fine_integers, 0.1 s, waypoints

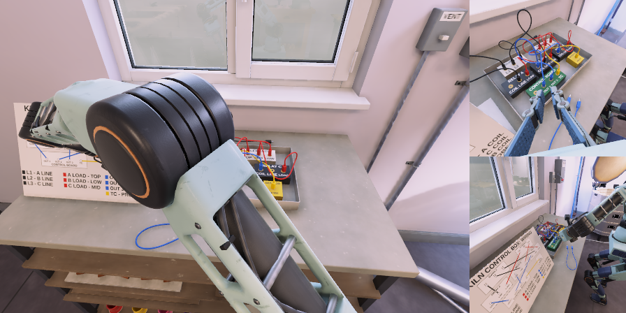R 457 352 171, 45 -54 -71, -56 -79 25, 17. Base. Camera 5 142 588, 77 6 -63, 8 -100 0
45734,35237,17079,24682,-6540,8633,1695,0,0,0

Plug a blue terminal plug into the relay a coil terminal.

44703,34596,17775,24544,-1691,6719,1694,6,-52,1
